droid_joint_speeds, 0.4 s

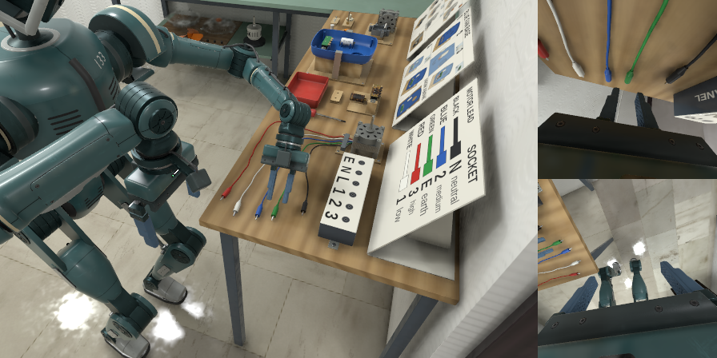R joints 107 37 -86 106 -73 100 -109, 412 -128 242, 0 0 -100, 0 -100 0, 110. L joints 54 51 -61 97 99 -61 131, 487 146 51, 10 -67 -74, 99 16 -1, 29. Torso joints 344. Base. Camera 725 -427 730, -29 64 -71, 90 43 1

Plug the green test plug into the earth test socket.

[0.00, 0.00, 0.00, 0.00, 0.00, 0.00, 0.00, 0.00, -0.11, -0.06, -0.04, -0.08, -0.05, 0.10, -0.09, 0.75, 0.000, 0.000, 0.000, 0.000]
